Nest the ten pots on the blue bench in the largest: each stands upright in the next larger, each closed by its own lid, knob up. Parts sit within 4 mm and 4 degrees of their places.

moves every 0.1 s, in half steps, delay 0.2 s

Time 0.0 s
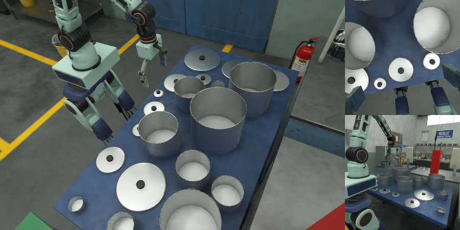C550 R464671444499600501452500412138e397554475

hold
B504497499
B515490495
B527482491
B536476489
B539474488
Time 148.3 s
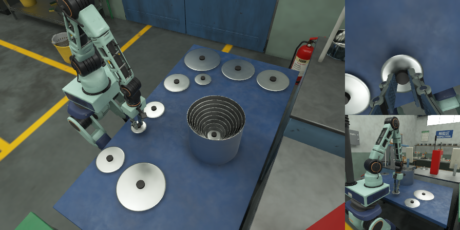C550 R435730426489599509437500422024e414579436

R570430481500494500500
R576426479500494500500
R576424479500494500500
R576424479502494499500
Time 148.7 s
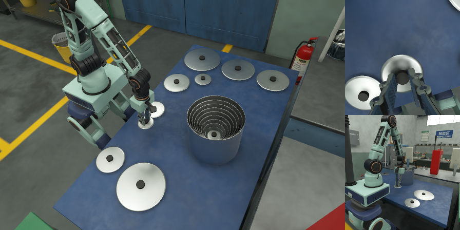C550 R450715421488599508441500419024e411576441

R578422478502494499500
R578426478500494500500
R578424478500494500500
R578426478500494500500
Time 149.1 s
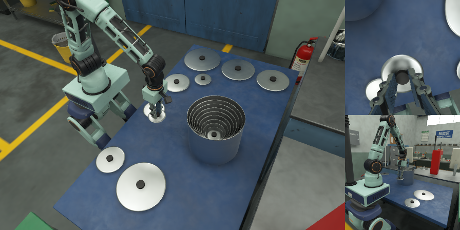C550 R466698417488599508445500417024e412576442

R579428477500494500500
R585440476500494500500e540526470
R595452473500494500500
R600472470500492500500
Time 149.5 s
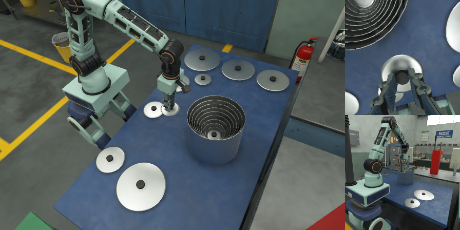C550 R482684413488599508448500415024e416578441

R605488470499492498500
R607496469499492498500
R607498469499492498500
R601504472499492498500
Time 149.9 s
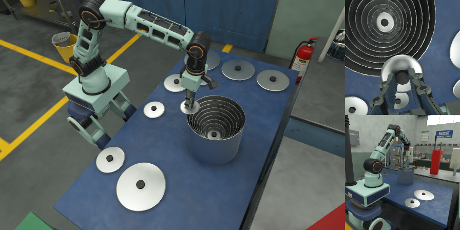C550 R504678407487599507453500412024e430589433

R592512475499494498500
R565524481499496498500
R537534488497496499500
R518524494
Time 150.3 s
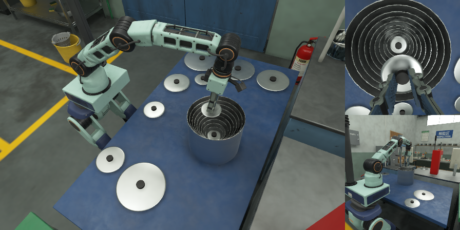C550 R525679401486599507458501409024e453613427

R506510499499500498500
hold
hold
hold
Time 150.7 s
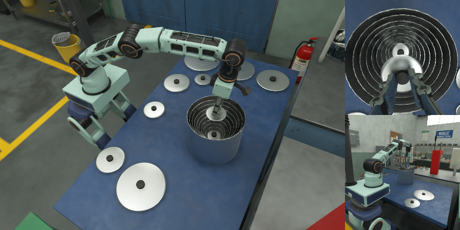C550 R527682400487599506459500409024e455616427

hold
hold
R500520500500500500508
R500544500
R499564498
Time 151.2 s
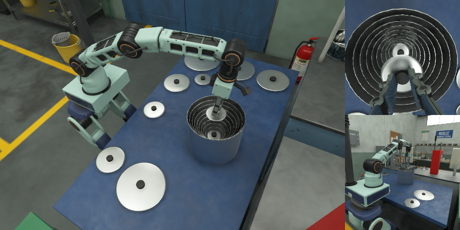C550 R527684400487599506459500409024e454616427

R499572498
R500576500
R500576500
R500576500
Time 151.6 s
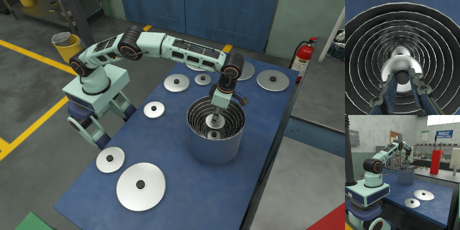C550 R527699400487599506459500409024e455618426

R500570500
R500554500
R500536500
R500516500
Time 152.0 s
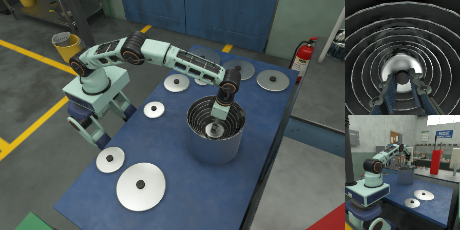C550 R527714400487599506459500409024e457622424

hold
R500500500
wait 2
R500506500
R500510500
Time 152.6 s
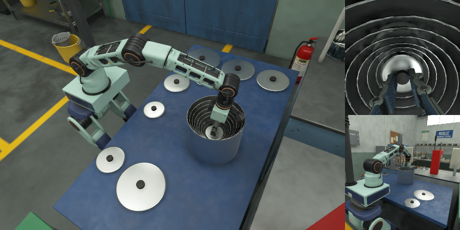C550 R527717400487599506459500409024e457623424

R500512500
R500510500
R500506500
hold
